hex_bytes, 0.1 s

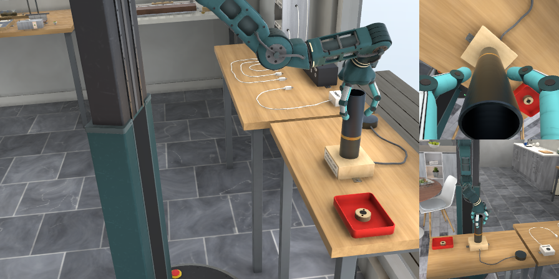R 391 583 1226, 0 100 0, 25 -1 -97, 61, tips 0 -38 153, 33 19 153, -34 19 153. Base. Camera 1579, -2 47 88, 100 5 0

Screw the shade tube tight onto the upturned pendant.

8008008007F98047E4A3D8008167F97E47F27F381C7F27F3800800800
